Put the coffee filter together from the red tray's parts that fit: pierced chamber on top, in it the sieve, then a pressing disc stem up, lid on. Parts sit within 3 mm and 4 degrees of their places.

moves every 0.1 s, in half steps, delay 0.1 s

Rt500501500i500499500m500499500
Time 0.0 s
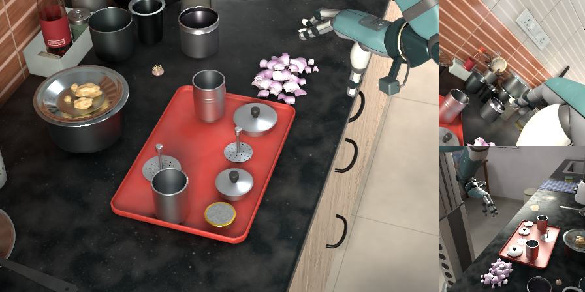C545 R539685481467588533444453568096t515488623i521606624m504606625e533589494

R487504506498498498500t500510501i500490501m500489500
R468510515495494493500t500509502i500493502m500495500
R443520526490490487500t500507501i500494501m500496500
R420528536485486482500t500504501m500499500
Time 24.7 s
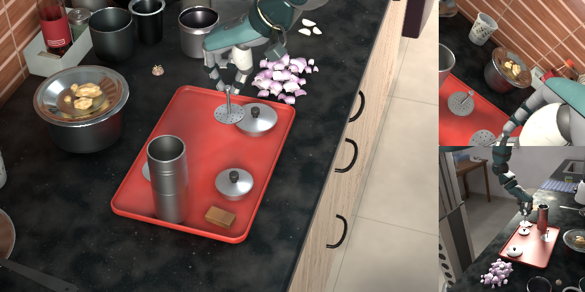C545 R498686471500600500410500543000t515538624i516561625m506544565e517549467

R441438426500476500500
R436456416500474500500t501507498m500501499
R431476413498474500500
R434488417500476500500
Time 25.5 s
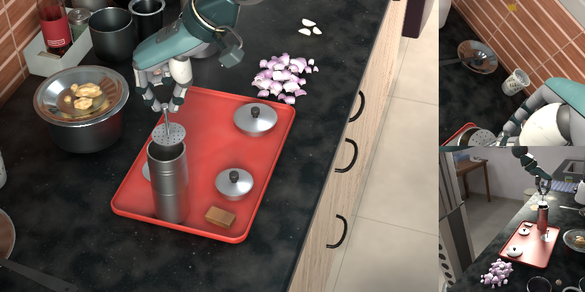C545 R476674444500600501401500514000t515538624i516561625m506545562e516534443

R499500496
hold
hold
R500500500500500500500
R500508500
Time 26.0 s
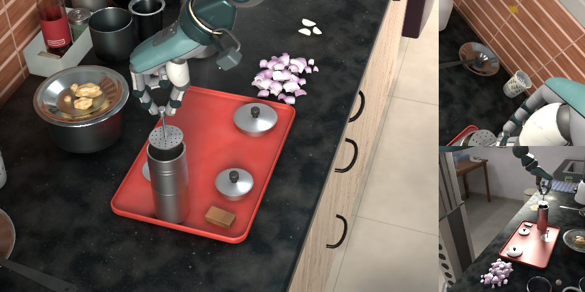C545 R476674443500600500401500514000t515538624i516561625m506545562e516534442

R496522501
R496534501
R498540500
R500544500
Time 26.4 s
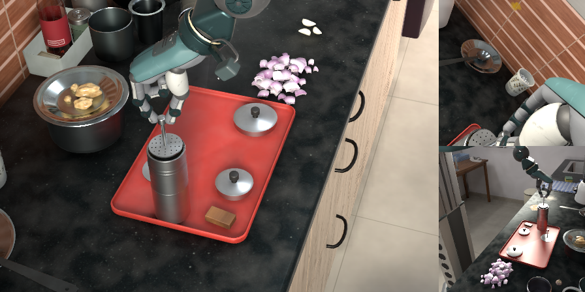C545 R476679443500600500401500514000t515538624i516561625m506545562e514538442

R502554500
R504556499
R504552501
R502536502
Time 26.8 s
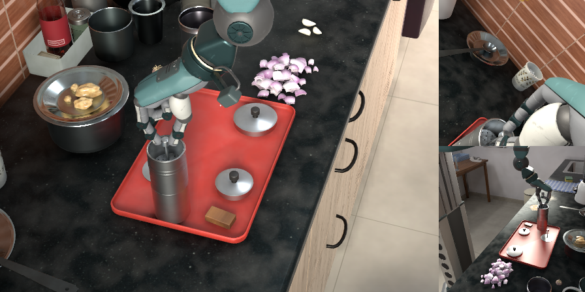C545 R476690443500600500401500514000t515538624i516561625m506545562e510548442

hold
R502502500
hold
hold
